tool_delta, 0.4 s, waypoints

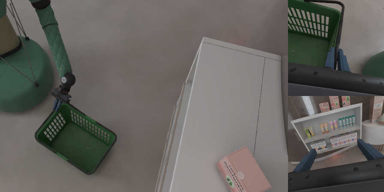R -608 1095 413, 93 11 -36, -36 -1 -93, 110. L -424 1929 768, -40 64 -65, -85 1 53, 10. Camera 2193, 6 91 41, 100 -6 0

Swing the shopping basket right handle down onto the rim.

R500500500500500500500 L489502509500500500522
